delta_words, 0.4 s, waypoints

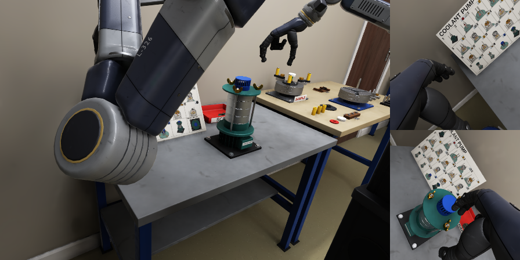R 288 129 859, 0 100 1, -92 0 39, 68, tips 15 5 125, 24 89 126, 6 88 126, -10 40 66, -21 39 60. L -162 155 590, 0 100 0, 41 0 -91, 96, tips 15 12 123, 21 -106 124, 4 -106 125, -13 -107 122, -28 -104 102. Base. Camera 491, 4 43 90, 100 -8 0

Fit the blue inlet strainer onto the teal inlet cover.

done
